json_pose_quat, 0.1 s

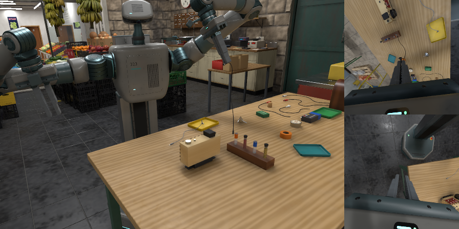R 396 -435 209, -10 18 -98, 10 98 17, 20. L 490 247 350, 33 29 -90, -94 6 -33, 3. Base. Camera 1307 -343 479, -87 36 -34, 39 92 -4
{"right": {"position": [0.396, -0.435, 0.209], "rotation": [0.055, -0.044, -0.994, -0.087], "gripper": 0.020}, "left": {"position": [0.490, 0.247, 0.350], "rotation": [0.225, -0.687, 0.691, -0.012], "gripper": 0.003}, "base": [0.000, 0.000, 0.000]}

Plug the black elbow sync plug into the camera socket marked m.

{"right": {"position": [0.397, -0.435, 0.209]}, "left": {"position": [0.484, 0.223, 0.287], "rotation": [0.225, -0.695, 0.683, 0.019], "gripper": 0.000}}
